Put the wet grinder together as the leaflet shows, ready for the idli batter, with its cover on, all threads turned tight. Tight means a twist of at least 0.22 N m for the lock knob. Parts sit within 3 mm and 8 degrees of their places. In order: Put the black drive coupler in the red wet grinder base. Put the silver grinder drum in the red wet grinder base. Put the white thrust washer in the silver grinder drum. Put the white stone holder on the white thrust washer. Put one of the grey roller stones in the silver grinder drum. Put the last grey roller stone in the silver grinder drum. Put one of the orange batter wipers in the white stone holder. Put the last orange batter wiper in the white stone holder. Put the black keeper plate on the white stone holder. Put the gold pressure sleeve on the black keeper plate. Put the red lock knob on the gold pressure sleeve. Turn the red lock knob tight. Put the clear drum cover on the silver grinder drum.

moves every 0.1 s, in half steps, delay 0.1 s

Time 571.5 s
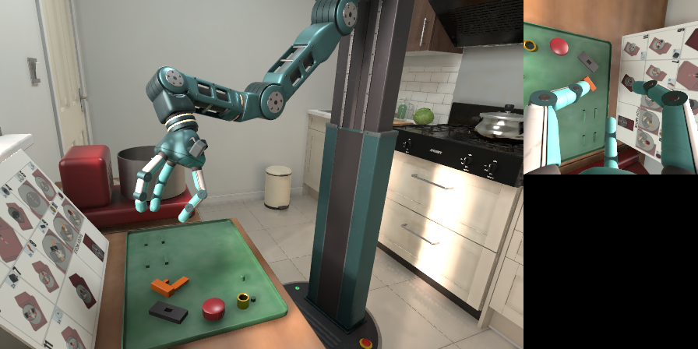C518 R453566384474587458404475507074t500455653i539523653m461523652e501519452

R500542500e500544500
R500544500e500546500
R500544500e500546500
R500544500e499546502
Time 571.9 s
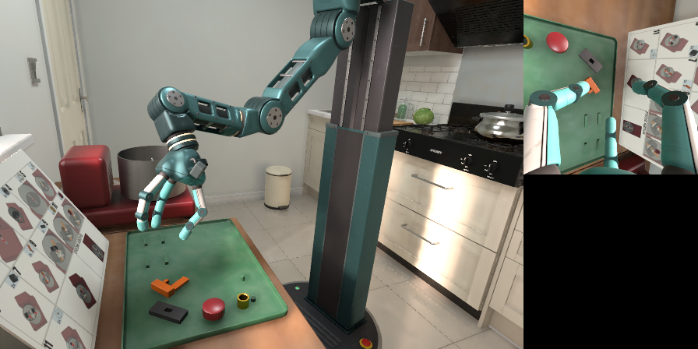C518 R453575384474587458404475507074t500455653i539523653m461523652e501528452

R500546500e499546502
R500546500e499546502
R500544500e500544500
R500542500e500544500
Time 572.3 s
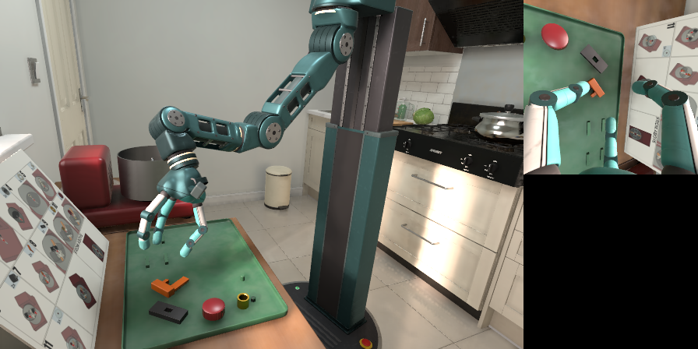C518 R453585384474587458404475507074t500455653i539523653m461523652e501538452

R500544500e500544500
R500542500e499544502
R500538500e500544500
R500528500e500540500
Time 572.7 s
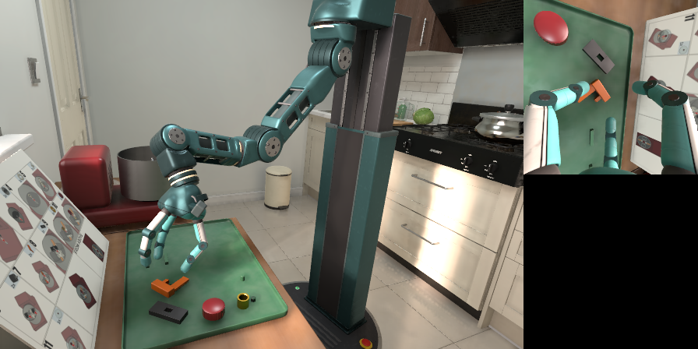C518 R453594384474587458404475507074t500455653i539523653m461523652e501547452

R500514500e500524500
hold
hold
R500502500
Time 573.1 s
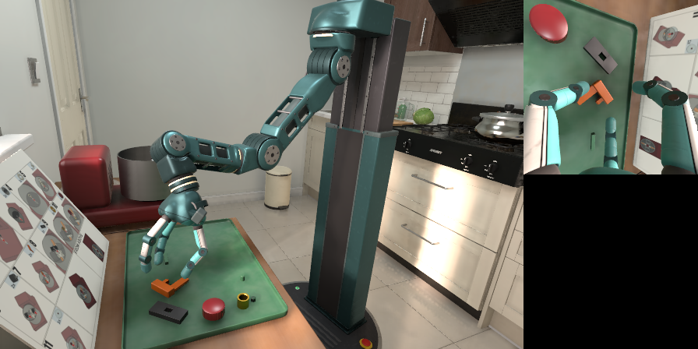C518 R453595384474587458404474507074t500455653i539523653m461523652e501550452

hold
hold
R496512494
R492524489498500499500
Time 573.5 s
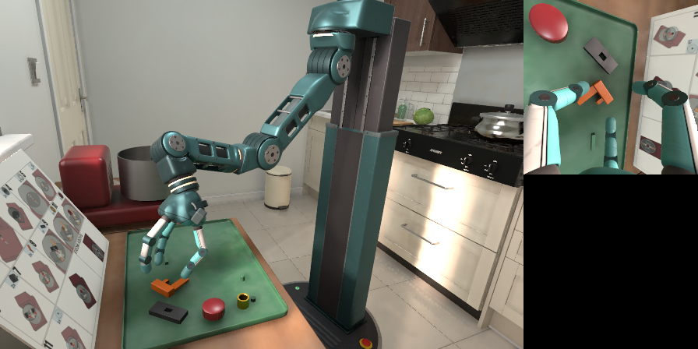C518 R453596384474587458404475507074t500455653i539523653m461523652e501549452

R490532484
R488534483
R492530485
R494520490
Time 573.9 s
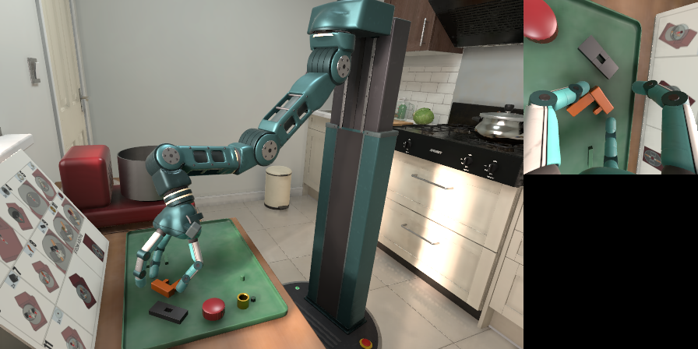C518 R451603381474587458403475507074t500455653i539523653m461523652e498546450

R495510496
R498504499
hold
hold
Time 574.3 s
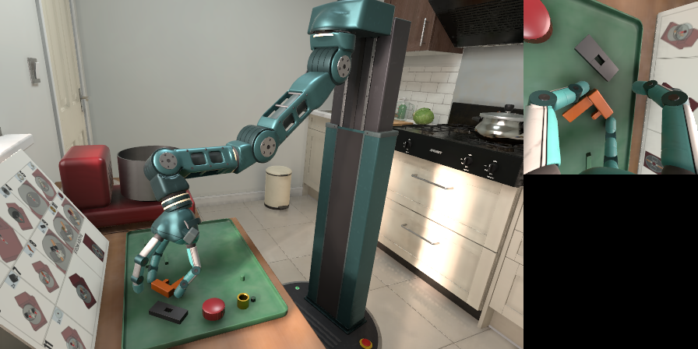C518 R451604380475587457403475507074t500455652i539523653m461523652e498544449

Rt500505500i495497499m505497500
Rt500511500i491495499m509495500
R498504499t500504500i496498499m504498500
Rt500507498i491495498m508495498
Rt500509498i489493497m511493497
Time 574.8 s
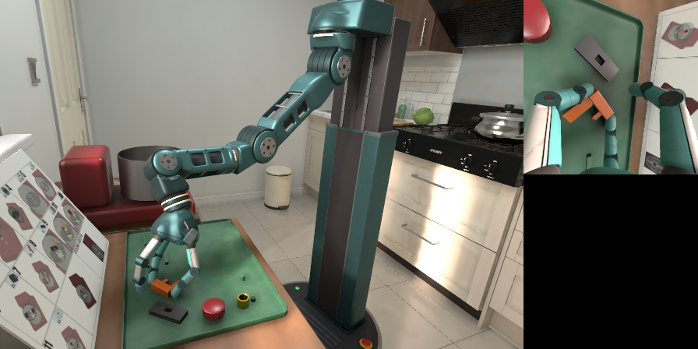C518 R450604380474587457403475507061t500461652i533519652m466519652e498544449

Rt500509498
R500492500t500509498i493496498m511494497
R500480500t500509498
R500470500i498499500
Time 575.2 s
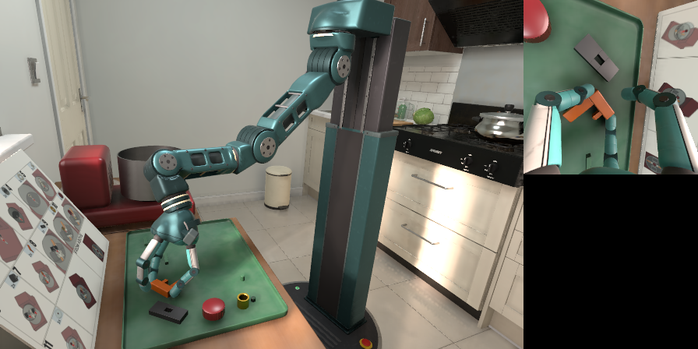C518 R450603380474587458403475507050t500463652i522513649m468518652e498545449

R500466500
R500470500
R500476500
R500484500
